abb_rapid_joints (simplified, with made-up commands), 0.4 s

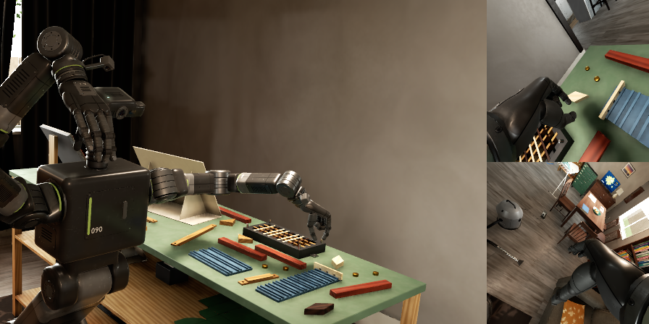R joints 136 44 -69 80 -91 115 -143, 421 -272 1362, 0 0 -100, 100 0 0, 96, tips 15 -12 123, 21 106 124, 4 106 125, -13 107 122, -28 104 102. L joints 124 106 -110 100 50 -74 55, 348 682 970, 7 8 -99, -54 -84 -10, 8, tips 15 -30 124, 15 -63 126, 6 -43 74, -10 -41 66, -21 -39 60. Torso joints 264. Base. Camera 1371 -877 1572, -66 73 -19, 73 68 7
T_ROB_R: MoveAbsJ [135.8,43.6,-68.7,79.5,-90.6,115.2,-143.5], v10, fine, tool0;
T_ROB_R: g_MoveTo 96.0;
T_ROB_R: Set_thumb [14.9,-12.1,123.0];
T_ROB_R: Set_index [21.1,105.7,124.2];
T_ROB_R: Set_middle [3.9,106.3,125.3];
T_ROB_R: Set_ring [-12.5,106.7,121.6];
T_ROB_R: Set_little [-28.2,104.4,102.2];
T_ROB_L: MoveAbsJ [123.7,105.6,-109.8,100.4,50.0,-73.9,54.9], v10, fine, tool0;
T_ROB_L: g_MoveTo 8.1;
T_ROB_L: Set_thumb [14.9,-30.1,124.5];
T_ROB_L: Set_index [15.2,-63.0,125.8];
T_ROB_L: Set_middle [6.2,-43.4,74.1];
T_ROB_L: Set_ring [-10.2,-40.7,66.0];
T_ROB_L: Set_little [-21.2,-39.2,59.7];
Set_torso [264.3];
Set_base [0.0,0.0,0.0];

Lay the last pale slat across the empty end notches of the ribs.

T_ROB_R: Set_thumb [14.9,-12.0,123.1];
T_ROB_L: MoveAbsJ [120.4,90.7,-113.9,95.9,48.9,-85.2,81.0], v150, fine, tool0;
T_ROB_L: g_MoveTo 8.4;
T_ROB_L: Set_thumb [14.6,-30.1,124.5];
T_ROB_L: Set_index [15.2,-62.7,125.8];
T_ROB_L: Set_middle [6.1,-43.2,73.9];
T_ROB_L: Set_ring [-10.3,-40.7,65.4];
T_ROB_L: Set_little [-21.7,-39.2,59.0];
